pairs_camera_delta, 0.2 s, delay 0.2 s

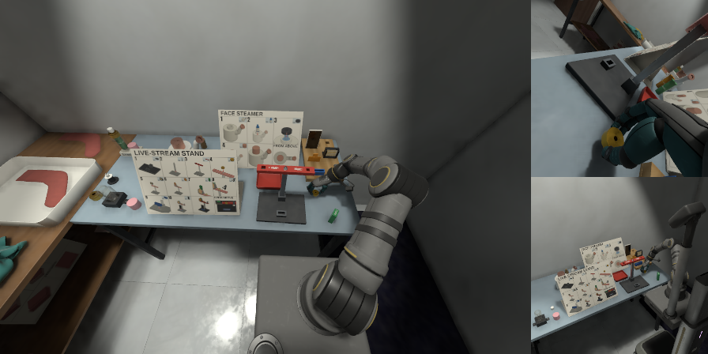R 239 73 841, 0 62 78, -100 -2 2, 24, tips 13 20 105, 20 57 105, 5 57 105. Base. Head 2 52. Camera 1543, 0 -62 -78

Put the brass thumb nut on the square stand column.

position x=-6 y=-22 z=-18 rotation rx=+0.0 ry=+3.5 rz=+4.4 grip=-15 thumb thumb_x=+2 thumb_y=+16 thumb_z=-5 index index_x=-1 index_y=-8 index_z=-2 middle middle_x=-1 middle_y=-8 middle_z=-3 | base forward=+0 left=+0 turn_left=+0.0 | head pan=-0.1 tilt=-0.2
